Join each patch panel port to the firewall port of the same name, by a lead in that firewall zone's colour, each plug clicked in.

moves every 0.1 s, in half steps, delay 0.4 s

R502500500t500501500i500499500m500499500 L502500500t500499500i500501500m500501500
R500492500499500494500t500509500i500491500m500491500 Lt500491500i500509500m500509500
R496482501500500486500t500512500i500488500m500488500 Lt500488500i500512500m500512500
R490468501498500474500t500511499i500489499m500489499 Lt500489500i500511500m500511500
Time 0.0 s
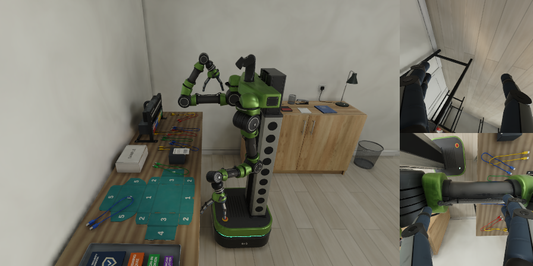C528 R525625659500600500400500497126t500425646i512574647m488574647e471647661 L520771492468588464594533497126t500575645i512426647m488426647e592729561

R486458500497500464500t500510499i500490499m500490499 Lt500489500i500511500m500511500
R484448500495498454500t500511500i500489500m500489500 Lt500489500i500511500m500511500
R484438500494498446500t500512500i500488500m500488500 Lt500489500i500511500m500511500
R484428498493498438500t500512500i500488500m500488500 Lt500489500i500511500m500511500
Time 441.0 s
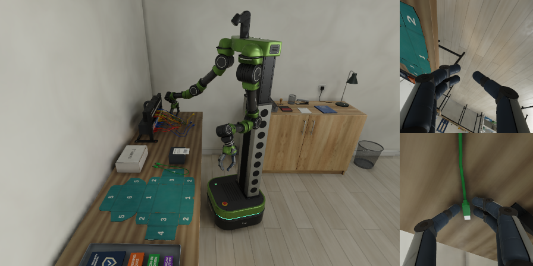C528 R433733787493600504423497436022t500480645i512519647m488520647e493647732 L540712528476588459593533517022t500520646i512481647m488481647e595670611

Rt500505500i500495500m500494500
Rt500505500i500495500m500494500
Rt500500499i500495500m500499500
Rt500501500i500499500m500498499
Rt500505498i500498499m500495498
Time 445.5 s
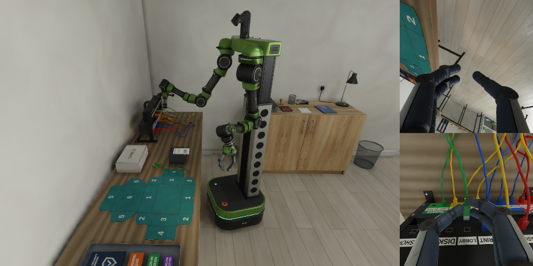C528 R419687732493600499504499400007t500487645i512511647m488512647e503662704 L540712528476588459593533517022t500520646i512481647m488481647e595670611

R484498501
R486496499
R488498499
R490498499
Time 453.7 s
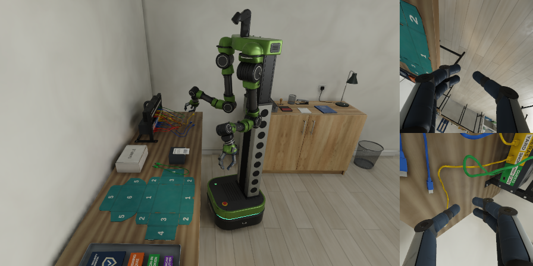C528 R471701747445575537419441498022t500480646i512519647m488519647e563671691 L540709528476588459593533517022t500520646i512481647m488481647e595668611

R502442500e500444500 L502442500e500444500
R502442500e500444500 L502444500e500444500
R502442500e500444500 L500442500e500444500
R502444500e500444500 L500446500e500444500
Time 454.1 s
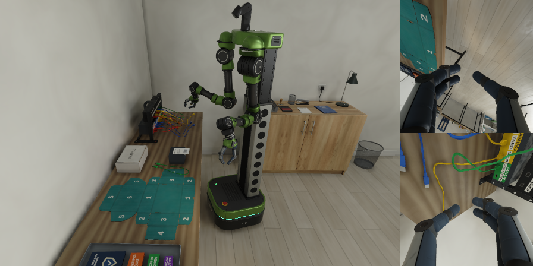C528 R471691747445575537419441498022t500480646i512519647m488519647e563662692 L540698528476588459593533517022t500520646i512481647m488481647e595659610

R500446500e500444500 L500446500e500444500
R500444500e500444500 L502444500e500444500
R500444500e500444500 L502444500e500444500
R502444500e500444500 L502444500e500444500
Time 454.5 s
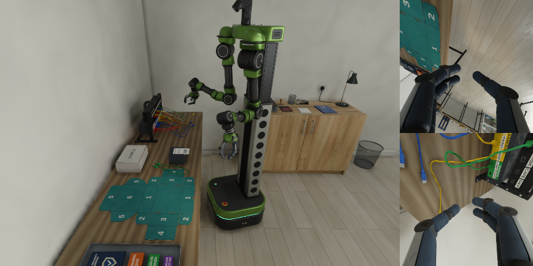C528 R471681747445575537419441498022t500480646i512519647m488519647e563653692 L540689528476588459593533517022t500520646i512481647m488481647e595650610

R502444500e500444500 L502446500e500444500
R502444500e500444500 L502446500e500444500
R502448500e502444500 L502448500e500444500
R502458500e504444498 L502458500e502446502
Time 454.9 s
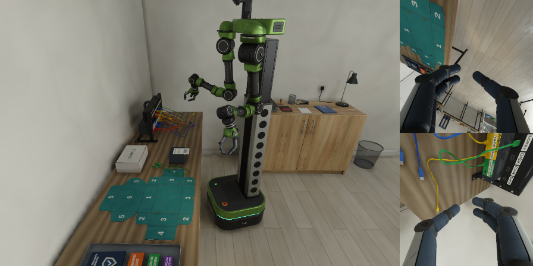C528 R470673747445575537419441498022t500480646i512519647m488519647e562644692 L540680528476588459593533517022t500520646i512481647m488481647e595641610

R502474500e504460498 L502472500e502460502
hold
hold
hold
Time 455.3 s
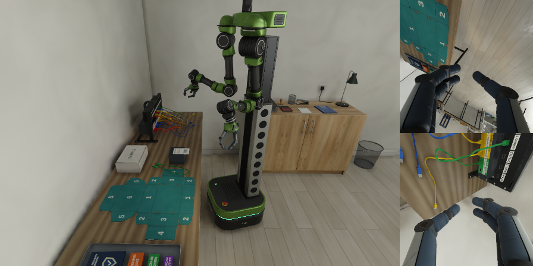C528 R471664747445575537419441498022t500480646i512519647m488519647e562635692 L540672528476588459593533517022t500520646i512481647m488481647e595632610

R502500500
R504520500496502494500
R506544500491504487500
R508576503483508479500
R510600503478510470500
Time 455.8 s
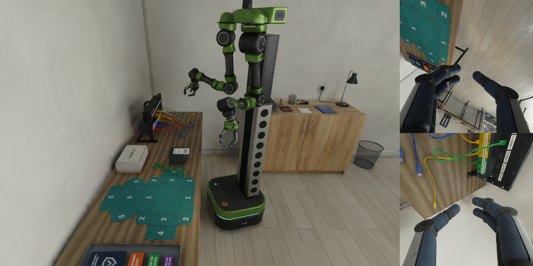C528 R471662747445575537419441498022t500480646i512519647m488519647e563630691 L540670528476588459593533517022t500520646i512481647m488481647e595627611

R512620503476512466500 L500500500
R514634503474512464500
R516642501474514464500
R516642501472514464500
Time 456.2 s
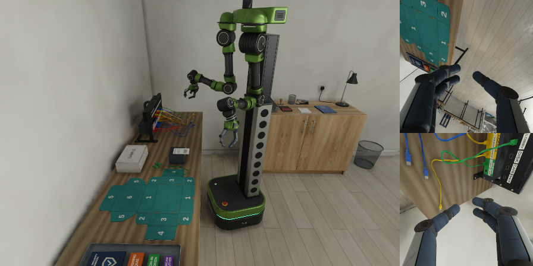C528 R472670747452580535415447503022t500480646i512519647m488519647e561631692 L540669528476588459593533517022t500520646i512481647m488481647e595627611

R516634501472516464500
R514622503474516464500
R512602501478514466500
R512582501480512469500
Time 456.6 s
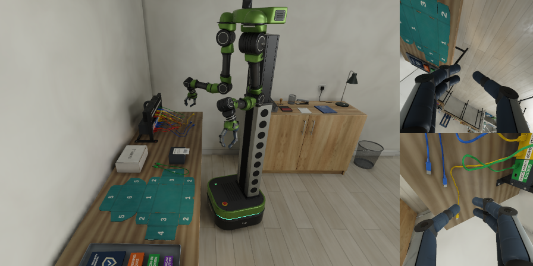C528 R474692747470592525407466515022t500480646i512519647m488519647e552632696 L540670528476588459593533517022t500520646i512481647m488481647e595627611

R510564501484508475500
R508552501487506481500
R506534500493504487500
hold
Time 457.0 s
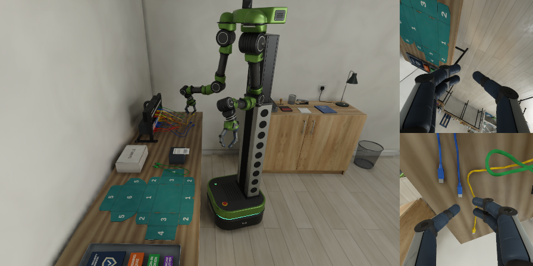C528 R476711747491599514404487527022t500480646i512519647m488519647e539631703 L540670528476588459593533517022t500520646i512481647m488481647e595627611

hold
hold
hold
hold
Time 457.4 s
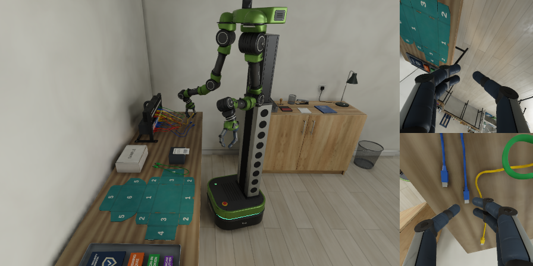C528 R477720748502600507405499530022t500480646i512519647m488519647e528628710 L540670528476588459593533517022t500520646i512481647m488481647e595627611

hold
hold
hold
R502500498
hold
hold
R500500500
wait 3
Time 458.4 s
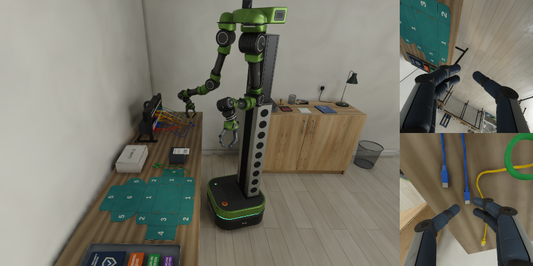C528 R477720747502600507405500531022t500480646i512519647m488519647e527628710 L540670528476588459593533517022t500520646i512481647m488481647e595627611

R500516496500502504500
R497534492502504506500
R495552490
R495556490502504504500
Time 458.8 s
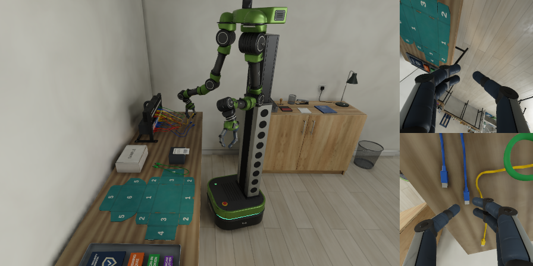C528 R477720747502600507405500531022t500480646i512519647m488519647e527628710 L540670528476588459593533517022t500520646i512481647m488481647e595627611

R496552494
R500542496500502502500
R502526498
hold
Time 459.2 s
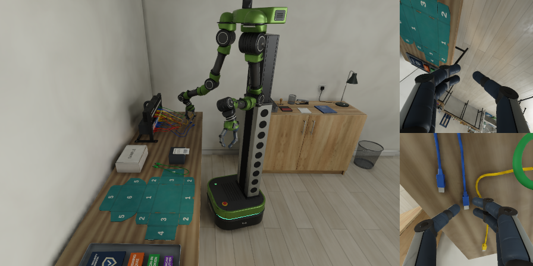C528 R476726746500600508405498532022t500480646i512519647m488519647e525627711 L540670528476588459593533517022t500520646i512481647m488481647e595627611

hold
R502500500
Rt500505500i500495500m500495500
Rt500505500
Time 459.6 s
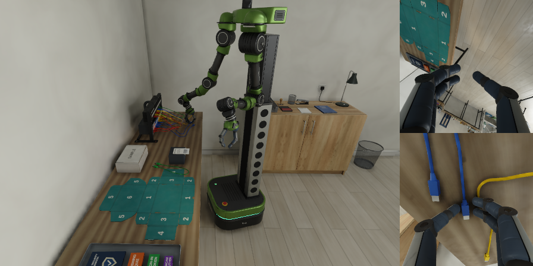C528 R476733746500600508406497533022t500480646i512519647m488519647e521626713 L540670528476588459593533517022t500520646i512481647m488481647e595627611

Rt500505500i500494500m500494500
Rt500505500i500494500m500494500
Rt500505500i500494500m500494500
Rt500501500i500494500m500499500
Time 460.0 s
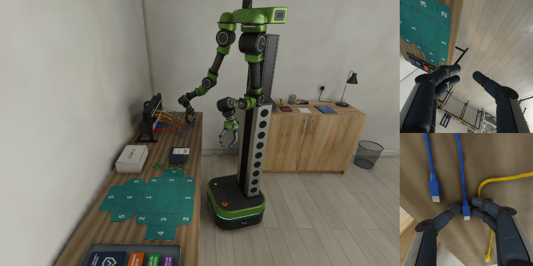C528 R476733746500600508406497533018t500482646i512517647m488517647e520625714 L540670528476588459593533517022t500520646i512481647m488481647e595627611

Rt500503499i500498499m500497499
Rt500509496i500494497m500492497
Rt500515493i500491495m500488495
Rt500516492i500488494m500486494
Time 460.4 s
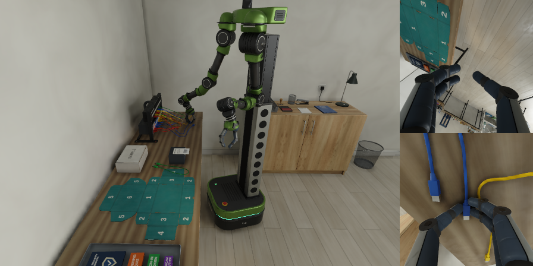C528 R476733746500600508406497533009t500486646i512511647m488513648e520625714 L540670528476588459593533517022t500520646i512481647m488481647e595627611

Rt500515493i500488495
hold
hold
R502482500500498502500
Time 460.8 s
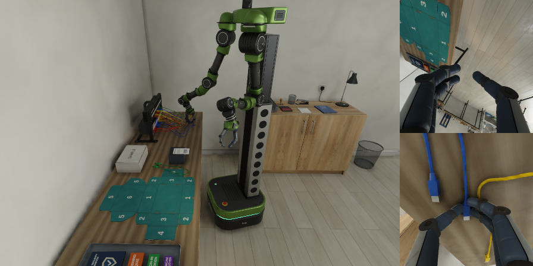C528 R476733746499600508406497533007t500487645i512510646m488512647e520625714 L540670528476588459593533517022t500520646i512481647m488481647e595627611

R502462500500494504500
R502432500499482508500
R504410498497468512500
R504390498497452518500
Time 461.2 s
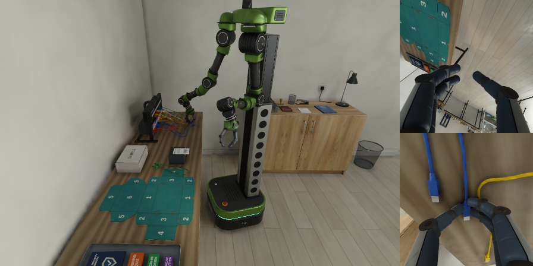C528 R476733746499600508406497533006t500488645i512510646m488512647e520625714 L540670528476588459593533517022t500520646i512481647m488481647e595627611

R502378498497440520500
R496372500497432520500
R490370499499428518500
R484372499499428516500
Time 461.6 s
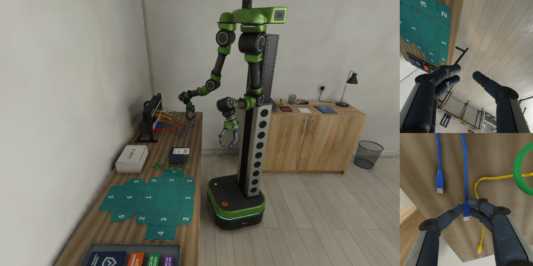C528 R476723746494600506403493523006t500488644i512510646m488512647e528628709 L540670528476588458593533517022t500520646i512481647m488481647e595627611

R478376499501426514500
R468386498503426510500
R454400497505426508500
R436422494506426506500
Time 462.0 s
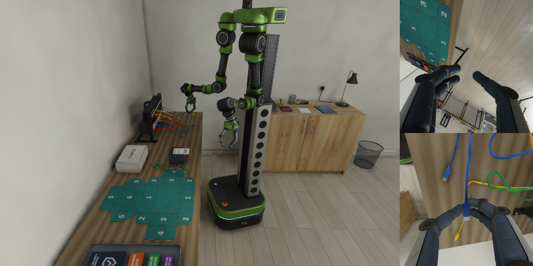C528 R474703746482598500402482487006t500488644i512510646m488512647e540631703 L540670528476588459593533517022t500520646i512481647m488481647e595627611

R418442492508426505500
R400462491510426503500
R386480490512426501500
R378492490514428497500
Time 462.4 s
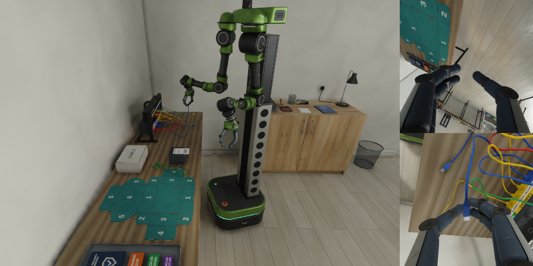C528 R468685745477597493417477450006t500488644i512510647m488512647e543631701 L540670528476588459593533517022t500520646i512481647m488481647e595627611

R374502489516428497500
R376510490518430495500
R380516492519434493500
R394522493519440493500
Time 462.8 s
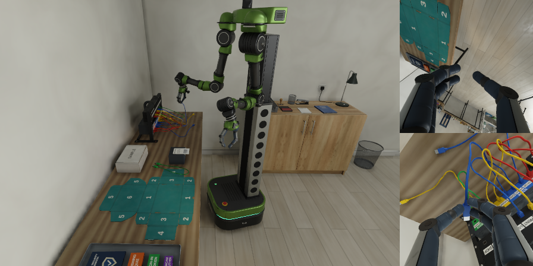C528 R453679744480597489444480420006t500488644i512510647m488512647e535630704 L540670528476588459593533517022t500520646i512481647m488481647e595627611

R408528496519448493500
R428530497516456495500
R446528498514466495500
R468518498
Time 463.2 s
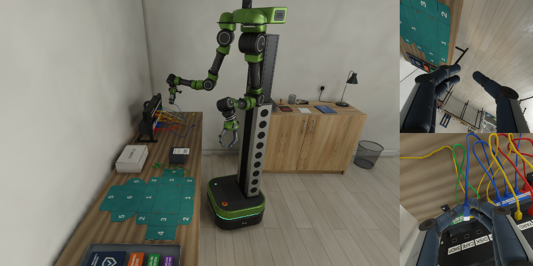C528 R433681743488599492478489403006t500488644i512510647m488512647e520627706 L540670528476588459593533517022t500520646i512481647m488481647e595627611

R484508499
R496502500502496500500
hold
hold
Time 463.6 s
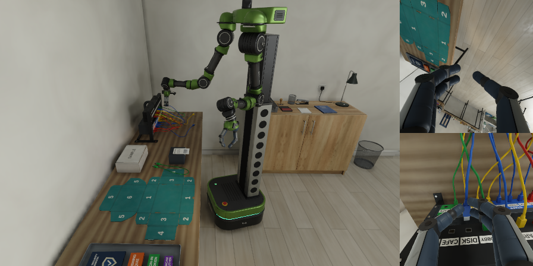C528 R421686743493600498501498400006t500488644i512510647m488512647e510622707 L540670528476588459593533517022t500520646i512481647m488481647e595627611

R502498500500500502500
hold
hold
hold
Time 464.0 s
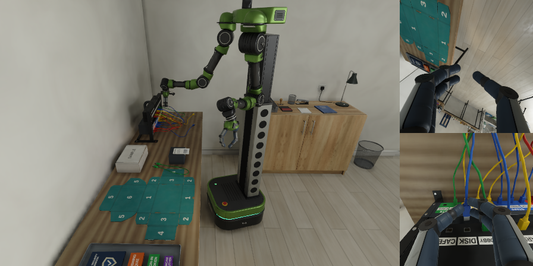C528 R419687743493600500505500400006t500488644i512510647m488512647e508621707 L540670528476588459593533517022t500520646i512481647m488481647e595627611

R492498501492498497500
R482498503486496497500
R474498504478494497500
R474498504478494497500
R480498503484496499500
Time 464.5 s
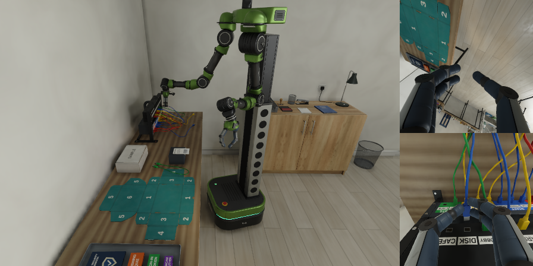C528 R419687743492600499504500400006t500488644i512510647m488512647e508622707 L540670528476588459593533517022t500520646i512481647m488481647e595627611

hold
hold
R502496500498500500500
hold
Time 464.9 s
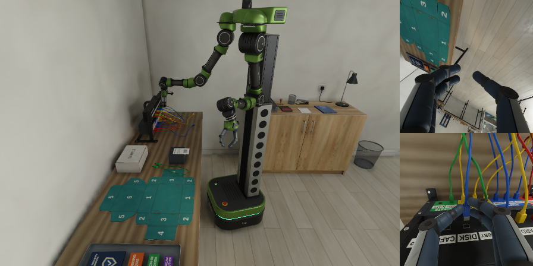C528 R415687743495599489507489401006t500488644i512510647m488512647e503618710 L540670528476588459593533517022t500520646i512481647m488481647e595627611

hold
hold
R496498500
R492498499498500502500
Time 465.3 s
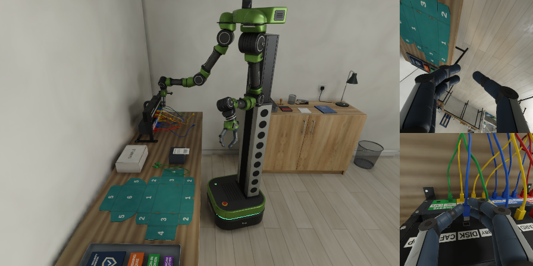C528 R414687743495599486508486401006t500488644i512510647m488512647e501617711 L540670528476588459593533517022t500520646i512481647m488481647e595627611

R488498499
R490498499
R490498499500500500500
R490496499
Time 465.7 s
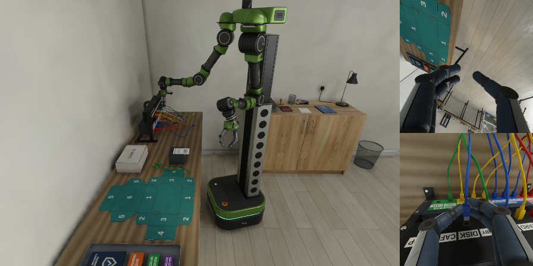C528 R414687743495599486508486401006t500488644i512510647m488512647e501617711 L540670528476588459593533517022t500520646i512481647m488481647e595627611

R490498499
R490498499
R490498499
R490496499
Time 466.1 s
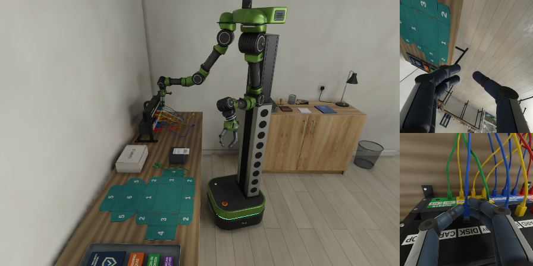C528 R412687743494599485508485401006t500488644i512510647m488512647e499615712 L540670528476588459593533517022t500520646i512481647m488481647e595627611

R490496499
R488498499
hold
hold
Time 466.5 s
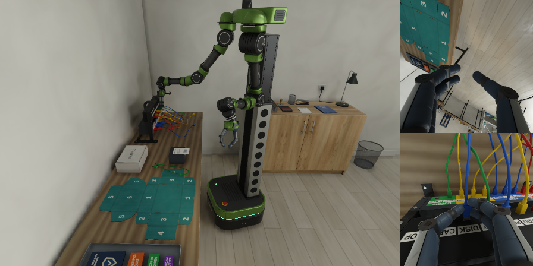C528 R410687743495599485508485401006t500488644i512510647m488512647e497614712 L540670528476588459593533517022t500520646i512481647m488481647e595627611

hold
hold
R492498499500500506500
R490500499501500512500t500513495i500489496m500487495
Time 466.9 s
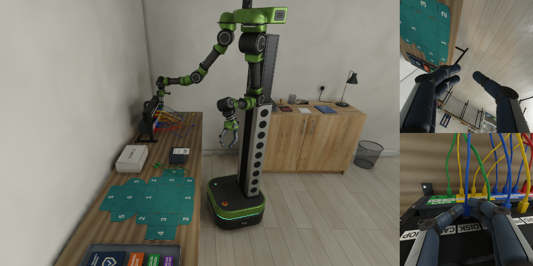C528 R409687743495599485508485401006t500488644i512510647m488512647e495613712 L540670528476588459593533517022t500520646i512481647m488481647e595627611

R488500499
R484500499m500488495
R480498499500500506500
R476498498
R474498500t500512495i500489495
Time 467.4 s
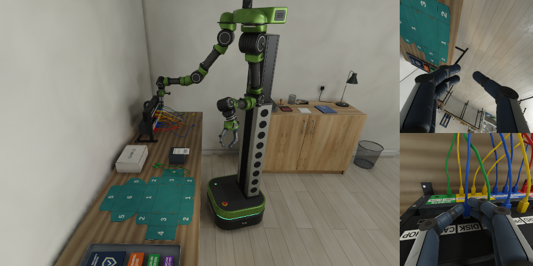C528 R409687743493599485508485401006t500488644i512510647m488512647e496613712 L540670528476588459593533517022t500520646i512481647m488481647e595627611

R472498500
hold
R480500499
hold
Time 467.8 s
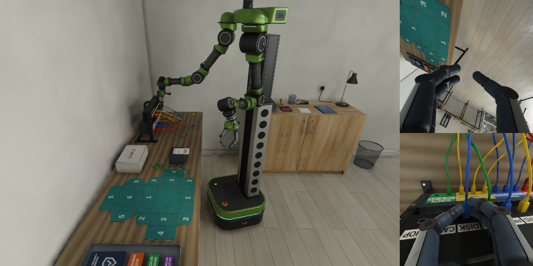C528 R409688743491598485508486401006t500488644i512511647m488513647e496614712 L540669528476588459593533517022t500520646i512481647m488481647e595627611

hold
hold
R492500499
R500500498i500490496
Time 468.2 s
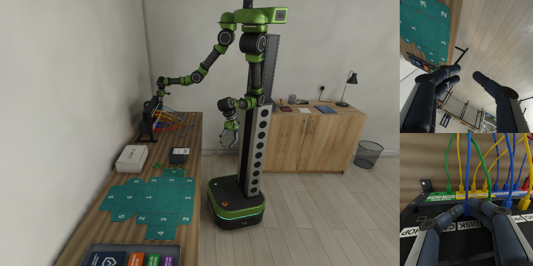C528 R408687743491598485508486401007t500488644i512511646m488513647e495613712 L540669528476588459593533517022t500520646i512481647m488481647e595627611

R502500498t500507497i500494497m500492496
Rt500498499i500502499m500500498
Rt500493501i500508500m500506499
Rt500492501i500508501m500506500
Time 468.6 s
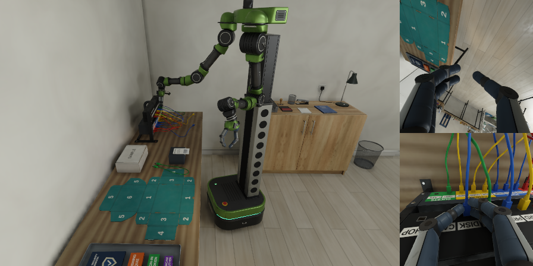C528 R408687743490598485508486401007t500488644i512511646m488513647e495613712 L540669528476588459593533517022t500520646i512481647m488481647e595627611

Rt500493502i500508501m500506501
Rt500497501i500503501
Ri500501500m500504500
Rt500501500
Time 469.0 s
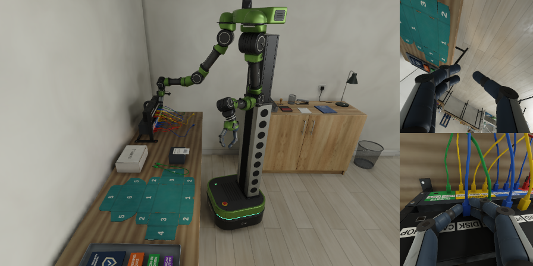C528 R408688743490598485509486401015t500483645i512515646m488515646e497614712 L540670528476588459593533517022t500520646i512481647m488481647e595627611

Ri500499500m500501500
Rm500499500
Rm500498500
hold
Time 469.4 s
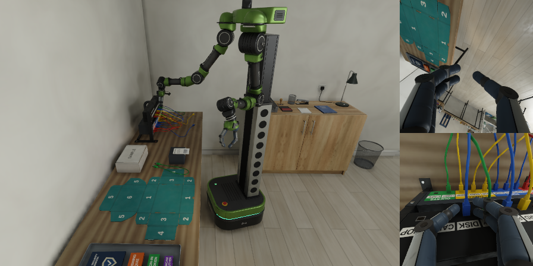C528 R408688743489598485509486401024t500479646i512520647m488520647e497614712 L540669528476588459593533517022t500520646i512481647m488481647e595627611

hold
hold
R504496498
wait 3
R514478503500502500500
R526456506498506500500
R546442507492520501500
R564442506484536505500
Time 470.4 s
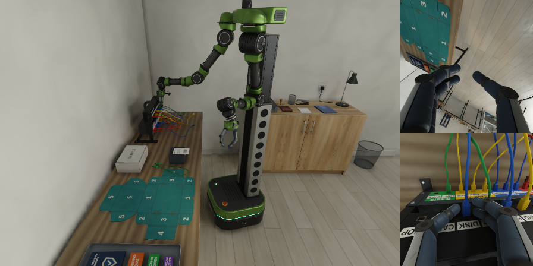C528 R408687743489598485508486401022t500480646i512519647m488519646e497615712 L540670528476588459593533517022t500520646i512481647m488481647e595627611

R584462504478552504500
R596484499476562504500
R605508493476568502500
R607522487478570501500
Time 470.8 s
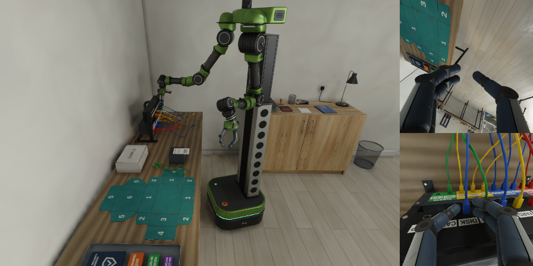C528 R411683744489598484505485401022t500480646i512519647m488519646e501617711 L540670528476588459593533517022t500520646i512481647m488481647e595627611

R607532485480570499500
R605538483482572497500
R602544481484572495500
R602548479486572493500
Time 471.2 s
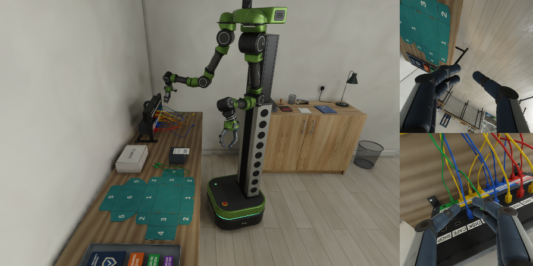C528 R424678744480595477476473407022t500480646i512519647m488519646e512623711 L540669528476588459593533517022t500520646i512481647m488481647e595627611

R600550477489572491500
R600552477491574489500
R600552475493574485500
R600554475495572484500
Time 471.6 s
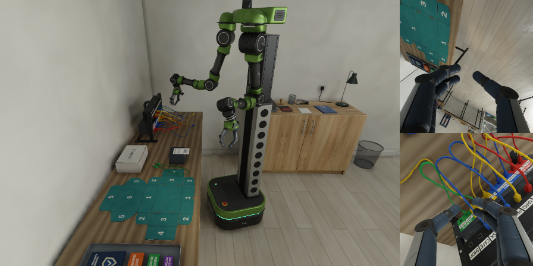C528 R441684741471593478442464427022t500480646i512519647m488519646e526628708 L540670528476588459593533517022t500520646i512481647m488481647e595627611

R600554475497572484500
R600554477499572484500
R598558477503572482500
R592562478505572482500
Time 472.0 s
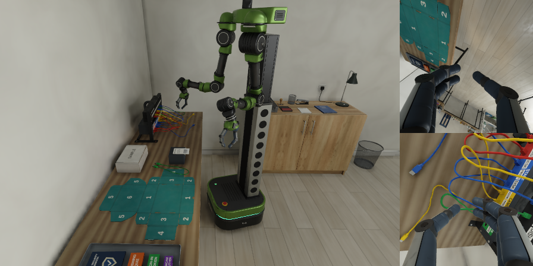C528 R456693738468594485416465458022t500480646i512519647m488519646e537631703 L540670528476588459593533517022t500520646i512481647m488481647e595627611

R576568479505568480500
R559570484505564478500
R539568491502556474500
R522560496500546472500
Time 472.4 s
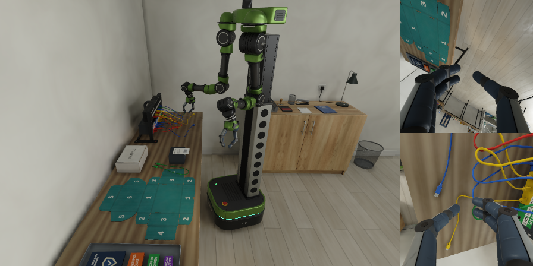C528 R472701734473596496404472495022t500480646i512519647m488519646e547632699 L540670528476588459593533517022t500520646i512481647m488481647e595627611

R510550499500534474500
R504538498500524476500
R500524498499516484500
hold
